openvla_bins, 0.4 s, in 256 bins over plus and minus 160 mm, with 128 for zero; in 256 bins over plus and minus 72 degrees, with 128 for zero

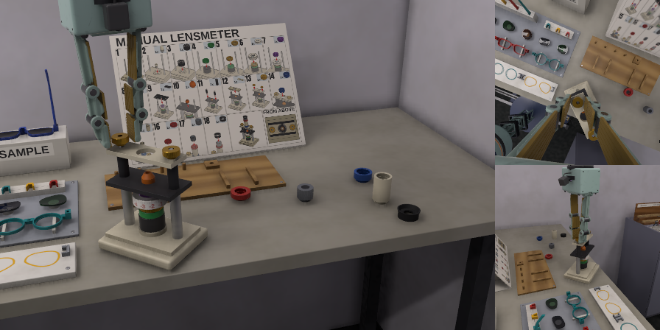R -210 -60 940, 1 91 42, 87 -22 45, 37. Base. Camera 547, -1 -91 -42

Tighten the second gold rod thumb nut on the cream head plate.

128 128 128 127 72 102 53 128 128 128
